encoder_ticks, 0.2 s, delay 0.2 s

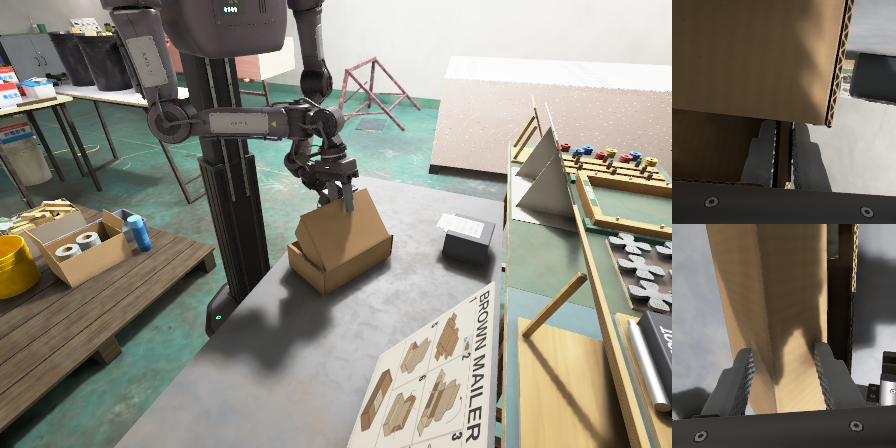R joints 9 3 -53 89 27 -82 -60, 428 30 158, 26 -2 -97, -96 6 -26, 47. L joints -5 14 -62 63 60 8 40, 428 110 96, 98 -2 -20, 1 100 -5, 13. Torso joints 939. Base. Camera 951 -504 605, -59 58 -56, 70 71 0
2152,2083,1448,3055,2350,1110,1365,47,1992,2211,1340,2767,2733,2137,2505,13,939,0,0,2048

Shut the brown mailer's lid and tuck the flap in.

2151,2082,1450,3052,2349,1112,1364,46,1975,2220,1335,2787,2745,2139,2496,18,939,0,0,2048
